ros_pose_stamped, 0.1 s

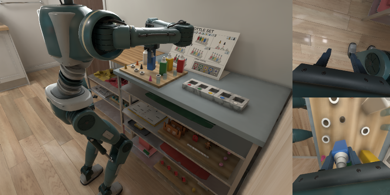R 430 -112 962, 0 0 -100, 97 25 0, 42. L 144 290 462, -1 0 -100, -1 -100 0, 61. Base. Camera -311 -790 1309, 61 59 -53, 70 -71 1
right_pose: {position: {x: 0.4304, y: -0.1121, z: 0.9621}, orientation: {x: 0.613, y: 0.790, z: -0.001, w: 0.001}}
right_gripper: {position: 0.0418}
left_pose: {position: {x: 0.1436, y: 0.2897, z: 0.4621}, orientation: {x: 1.000, y: -0.004, z: -0.006, w: 0.002}}
left_gripper: {position: 0.0614}
base: {forward: 0.0000, left: 0.0000, turn_left: 0.000}

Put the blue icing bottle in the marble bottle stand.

right_pose: {position: {x: 0.4309, y: -0.1120, z: 1.0101}, orientation: {x: 0.613, y: 0.790, z: -0.001, w: 0.002}}
right_gripper: {position: 0.0358}
left_pose: {position: {x: 0.1436, y: 0.2895, z: 0.4623}, orientation: {x: 1.000, y: -0.004, z: -0.006, w: 0.002}}
base: {forward: -0.0003, left: -0.0002, turn_left: 0.000}
